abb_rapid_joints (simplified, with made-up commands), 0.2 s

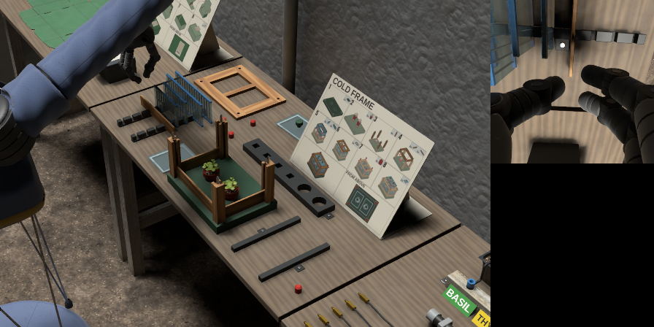R joints 116 -5 -112 95 -64 24 10, 653 248 917, -1 -1 -100, -100 -1 1, 15, tips 0 -19 176, 15 18 178, -15 18 178. Torso joints 594. Base. Camera -244 -1785 2237, 43 67 -61, 84 -54 -1
MoveAbsJ [115.8,-5.1,-111.9,95.2,-64.2,24.0,9.9], v10, fine, tool0;
g_MoveTo 14.6;
Set_thumb [0.0,-19.0,176.4];
Set_index [15.2,18.3,178.4];
Set_middle [-15.2,17.9,177.9];
Set_torso [594.0];
Set_base [0.0,0.0,0.0];

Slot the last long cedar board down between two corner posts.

MoveAbsJ [113.0,-5.4,-113.2,95.5,-62.8,20.4,10.5], v200, fine, tool0;
g_MoveTo 15.3;
Set_thumb [0.0,-18.9,176.1];
Set_index [15.2,18.3,178.5];
Set_middle [-15.2,18.4,178.4];
Set_torso [595.6];
